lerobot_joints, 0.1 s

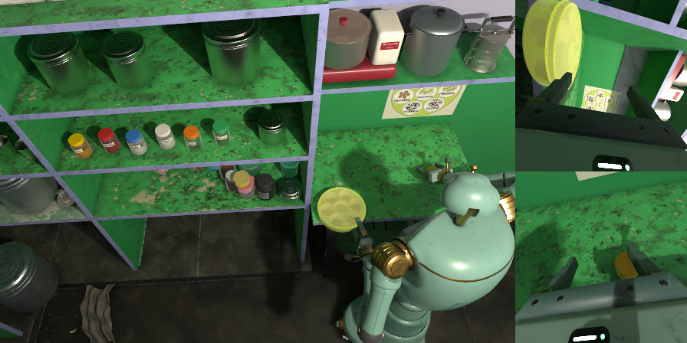R joints 32 70 -71 113 0 -56 -65, 465 -378 105, 83 -11 -54, -15 -99 -3, 90. L joints -31 25 -30 124 -94 -30 23, 322 143 154, 98 -21 -1, 1 -1 100, 100. Torso joints 471. Base. Camera -298 804 1800, 54 -19 -82, -41 -91 -6
{"right_j1.pos": 31.6, "right_j2.pos": 69.7, "right_j3.pos": -71.5, "right_j4.pos": 112.6, "right_j5.pos": 0.4, "right_j6.pos": -56.2, "right_j7.pos": -64.7, "right_grip.pos": 82, "left_j1.pos": -31.4, "left_j2.pos": 24.8, "left_j3.pos": -29.7, "left_j4.pos": 123.7, "left_j5.pos": -94.4, "left_j6.pos": -30.4, "left_j7.pos": 23.1, "left_grip.pos": 91, "t1.pos": 470.6, "forward.pos": 0.0, "left.pos": 0.0, "turn_left.pos": 0.0}

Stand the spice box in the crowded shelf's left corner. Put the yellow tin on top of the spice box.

{"right_j1.pos": 29.6, "right_j2.pos": 69.1, "right_j3.pos": -70.1, "right_j4.pos": 113.6, "right_j5.pos": 3.0, "right_j6.pos": -63.8, "right_j7.pos": -60.0, "right_grip.pos": 82, "left_j1.pos": -31.4, "left_j2.pos": 24.8, "left_j3.pos": -29.7, "left_j4.pos": 123.7, "left_j5.pos": -94.4, "left_j6.pos": -30.4, "left_j7.pos": 23.1, "left_grip.pos": 91, "t1.pos": 470.6, "forward.pos": 0.0, "left.pos": 0.0, "turn_left.pos": 0.0}
